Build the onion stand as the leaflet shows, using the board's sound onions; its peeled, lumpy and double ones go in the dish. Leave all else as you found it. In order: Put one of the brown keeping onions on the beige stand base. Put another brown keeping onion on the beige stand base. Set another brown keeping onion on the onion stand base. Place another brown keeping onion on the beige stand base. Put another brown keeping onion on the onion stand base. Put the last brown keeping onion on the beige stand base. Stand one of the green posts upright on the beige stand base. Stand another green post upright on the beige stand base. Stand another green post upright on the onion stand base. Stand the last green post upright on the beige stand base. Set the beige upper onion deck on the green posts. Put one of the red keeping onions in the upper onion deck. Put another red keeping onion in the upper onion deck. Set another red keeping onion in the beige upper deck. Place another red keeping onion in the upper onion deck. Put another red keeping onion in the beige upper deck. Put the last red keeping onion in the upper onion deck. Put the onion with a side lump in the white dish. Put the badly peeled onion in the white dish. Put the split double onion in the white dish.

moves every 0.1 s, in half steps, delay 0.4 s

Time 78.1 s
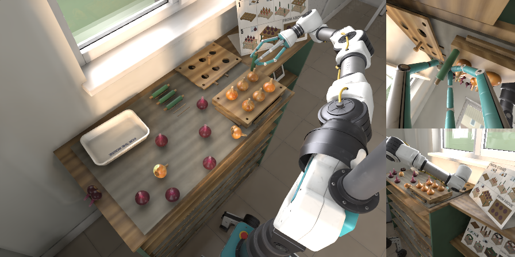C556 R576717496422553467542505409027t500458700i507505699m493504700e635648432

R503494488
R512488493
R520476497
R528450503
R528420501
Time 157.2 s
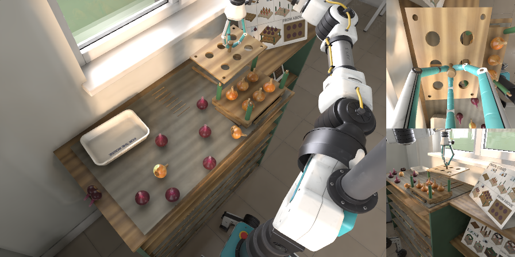C556 R543688487498600504524504403010t500490698i511506699m490506699e622631438

R562496417496498500500
R554496429i481492492m520491492
R543498442
R526502463
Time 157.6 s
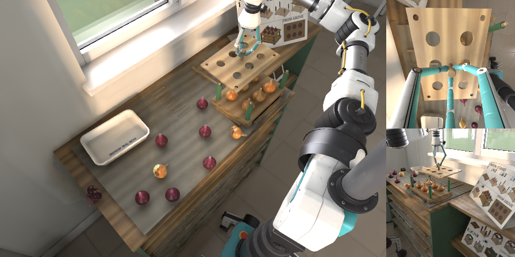C556 R556688471499600503524503403010t500490698i511506699m489506699e636634432

R513506479
hold
hold
hold
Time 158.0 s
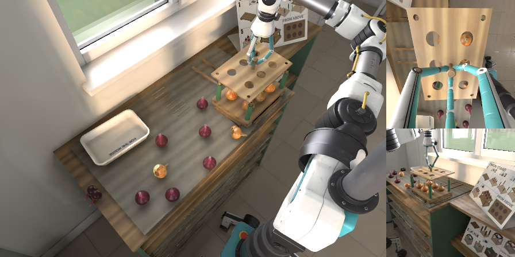C556 R564688461499600502524502403010t500490698i511506699m490506699e646636427

hold
hold
hold
hold
